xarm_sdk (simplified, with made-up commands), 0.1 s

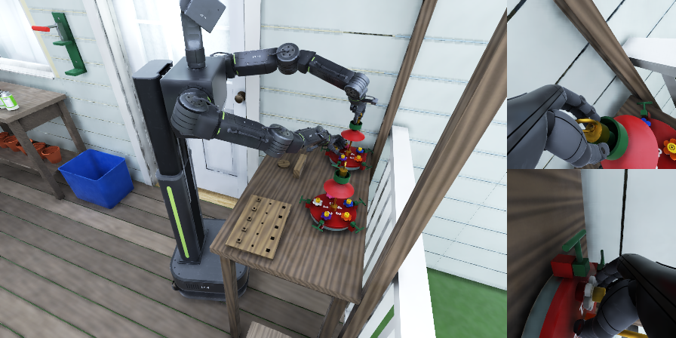R 652 154 49, 70 -12 -70, 22 97 6, 44, tips 9 13 104, 14 69 105, 3 69 105, -10 70 102, -23 71 92. L 688 138 232, 0 0 -100, -52 -85 0, 26, tips 13 -20 104, 20 -58 106, 6 -59 105, -8 -34 55, -18 -33 50. Base. Camera 318 -921 774, -6 78 -62, 100 7 0
right.set_servo_cartesian([651.7, 154.1, 49.1, 175.5, 45.3, 163.8])
right.set_gripper_position(460)
right.move_thumb(8.9, 13.0, 104.2)
right.move_index(14.0, 69.1, 104.9)
right.move_middle(3.2, 69.3, 105.2)
right.move_ring(-10.4, 69.7, 102.2)
right.move_little(-22.9, 71.1, 91.6)
left.set_servo_cartesian([688.5, 137.8, 231.8, 179.8, 0.1, -31.5])
left.set_gripper_position(277)
left.move_thumb(12.6, -19.9, 104.3)
left.move_index(20.0, -58.4, 105.5)
left.move_middle(5.6, -59.1, 105.1)
left.move_ring(-8.0, -34.1, 55.1)
left.move_little(-17.8, -33.1, 49.9)
base.move(0.0, 0.0, 0.0)

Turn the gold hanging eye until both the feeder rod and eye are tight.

right.set_servo_cartesian([652.5, 151.7, 41.7, 176.7, 45.0, 164.4])
right.set_gripper_position(480)
right.move_thumb(12.6, 11.0, 103.9)
right.move_index(17.5, 69.0, 105.4)
right.move_middle(3.3, 69.2, 105.2)
right.move_ring(-10.5, 70.0, 102.2)
right.move_little(-22.7, 71.7, 91.4)
left.set_servo_cartesian([691.0, 138.2, 231.0, 179.7, 0.2, -30.0])
left.set_gripper_position(214)
left.move_thumb(12.6, -22.0, 104.3)
left.move_index(20.1, -53.4, 105.5)
left.move_middle(5.6, -55.1, 105.1)
left.move_ring(-8.0, -34.2, 56.1)
left.move_little(-17.8, -32.0, 49.9)
base.move(0.0, -0.1, 0.0)
